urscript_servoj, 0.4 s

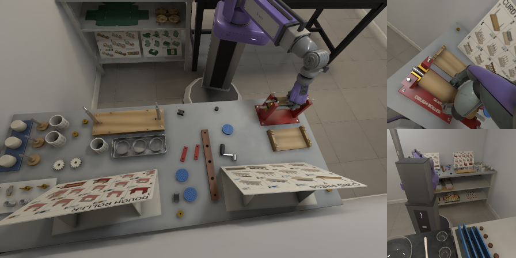R joints -32 93 42 -6 -77 18, 523 301 995, -33 -10 -94, 91 23 -34, 34, tips 15 21 122, 24 70 123, 6 70 123, -8 28 64, -17 31 56. Torso joints 696. Base. Camera 1108 -139 1705, -44 0 -90, -15 99 7
servoj([-0.5664, 1.6213, 0.042, -0.1070, -1.3443, 0.3184])
rq_move(162)
set_thumb([0.015, 0.021, 0.122])
set_index([0.024, 0.070, 0.123])
set_middle([0.006, 0.070, 0.123])
set_ring([-0.008, 0.028, 0.064])
set_little([-0.017, 0.031, 0.056])
set_torso([0.696])
set_base([0.000, 0.000, 0.0000])

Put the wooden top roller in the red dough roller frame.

servoj([-0.5671, 1.6115, 0.042, -0.1078, -1.3349, 0.3201])
rq_move(202)
set_thumb([0.017, 0.038, 0.117])
set_index([0.023, 0.061, 0.122])
set_middle([0.006, 0.062, 0.120])
set_ring([-0.008, 0.028, 0.063])
set_little([-0.017, 0.031, 0.057])
